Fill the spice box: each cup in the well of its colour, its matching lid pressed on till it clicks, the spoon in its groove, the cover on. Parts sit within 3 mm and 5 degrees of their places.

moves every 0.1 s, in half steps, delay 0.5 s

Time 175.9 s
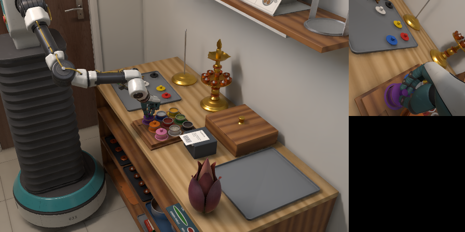C534 R475767650501600500552500586007t515533624i524556625m506554624r490543556l478542551e389700624

R494510500
R496500501
R496492501
R497486503
R497480503
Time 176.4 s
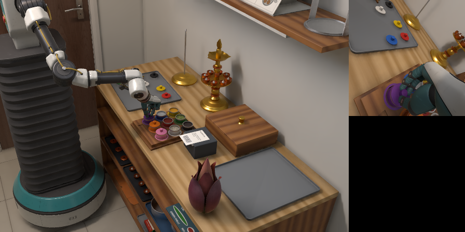C534 R476767650500600500552500586006t516533624i524555625m506553624r490543556l478542551e389700625

Rt501511497i498494498m500496498
hold
hold
hold
R500504503
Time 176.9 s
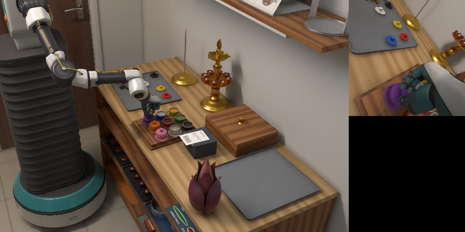C534 R476766650500600500552500586006t515534624i525556625m506554624r490543556l478542551e388698622

R498512501
R497512503
hold
hold
Rt501510497i498495498
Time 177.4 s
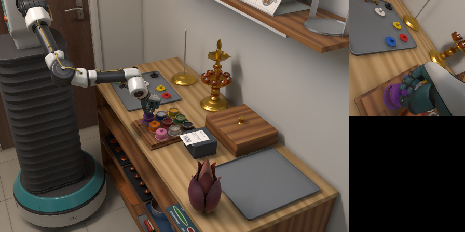C534 R475766650500600500552500586007t515534624i524557625m506554624r490543556l478542551e388698622

R498500501t500503499i499498499m500499499
Rt500499500i500501500m500501500
R498494501t500497500i501503500m500503500
R498478504t500495500i500505500m500505500
R502458511500504500500t500490500i501512500m500514501r500498503l500498504
R513448542500514500500t500493500i499510500r500497504l500499503
